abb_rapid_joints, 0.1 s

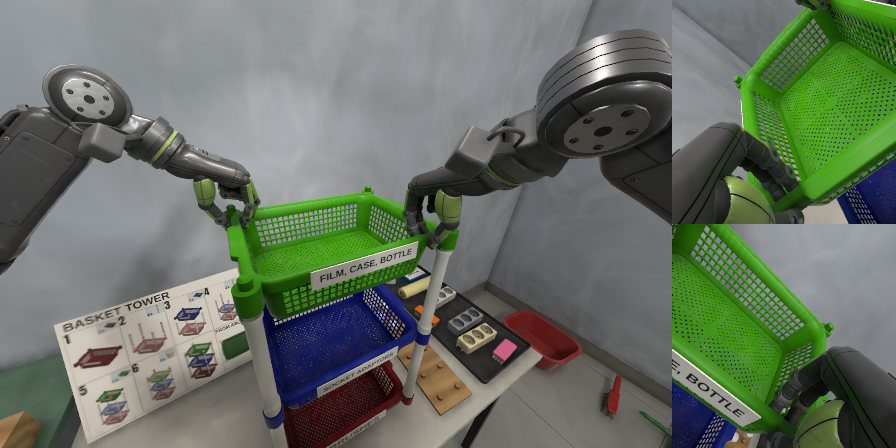R joints 118 54 -68 118 91 -94 44, 403 -178 554, 16 -5 -99, 92 37 13, 9, tips 13 33 124, 23 57 125, 3 56 124, -10 43 56, -22 42 51. L joints 98 37 -51 87 101 -91 -15, 489 126 552, 15 -5 -99, -35 93 -10, 9, tips 14 -31 124, 22 -55 125, 5 -55 125, -10 -43 56, -22 -42 51. Torso joints 464. Base. Head -6 26. Camera 114 -9 725, 89 -9 -44, -10 -99 0
T_ROB_R: MoveAbsJ [118.2,53.8,-67.6,118.5,91.1,-93.6,44.0], vmax, fine, tool0;
T_ROB_R: g_MoveTo 8.9;
T_ROB_R: Set_thumb [13.0,32.6,123.9];
T_ROB_R: Set_index [23.1,56.7,125.0];
T_ROB_R: Set_middle [2.9,56.2,123.7];
T_ROB_R: Set_ring [-10.4,43.1,55.8];
T_ROB_R: Set_little [-21.8,41.6,51.2];
T_ROB_L: MoveAbsJ [98.4,37.1,-51.3,87.1,100.6,-90.7,-14.9], vmax, fine, tool0;
T_ROB_L: g_MoveTo 9.4;
T_ROB_L: Set_thumb [13.8,-30.6,123.8];
T_ROB_L: Set_index [22.2,-54.7,124.9];
T_ROB_L: Set_middle [5.0,-55.3,124.8];
T_ROB_L: Set_ring [-10.0,-42.7,56.0];
T_ROB_L: Set_little [-21.9,-41.8,50.7];
Set_torso [464.5];
Set_base [0.0,0.0,0.0];
Set_head [-6.0,26.1];

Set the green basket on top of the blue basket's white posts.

T_ROB_R: MoveAbsJ [117.3,54.5,-67.8,119.7,90.4,-93.0,44.4], vmax, fine, tool0;
T_ROB_R: g_MoveTo 0.0;
T_ROB_R: Set_thumb [14.1,57.7,114.4];
T_ROB_R: Set_index [21.0,44.1,119.5];
T_ROB_R: Set_middle [5.3,40.6,115.2];
T_ROB_R: Set_ring [-10.2,42.6,55.9];
T_ROB_R: Set_little [-21.2,41.1,51.6];
T_ROB_L: MoveAbsJ [97.2,37.8,-51.3,88.4,100.2,-90.0,-14.8], vmax, fine, tool0;
T_ROB_L: g_MoveTo 0.0;
T_ROB_L: Set_thumb [16.5,-56.3,114.0];
T_ROB_L: Set_index [21.0,-42.8,119.9];
T_ROB_L: Set_middle [5.1,-39.8,115.9];
T_ROB_L: Set_ring [-10.3,-42.2,56.3];
T_ROB_L: Set_little [-21.2,-41.0,51.4];
Set_base [0.0,0.2,0.0];
